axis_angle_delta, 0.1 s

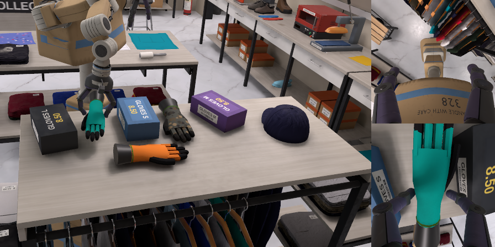R 404 -484 74, -11 -13 -99, -77 -62 17, 57, tips 0 -41 146, 0 33 146. L 284 -7 278, 0 0 -100, 0 -100 0, 126, tips 0 75 146, 0 -74 147. Camera 1145 -1428 747, -33 80 -50, 89 44 10

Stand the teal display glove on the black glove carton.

right position: -0.6 -0.9 4.0; rotation: -0.54 0.36 -0.76 13.8; gripper: 4.1; thumb: 0.0 2.3 -0.4; index: 0.0 -3.1 -1.0
left position: 0.0 0.0 0.0; rotation: -0.84 -0.54 0.01 0.1
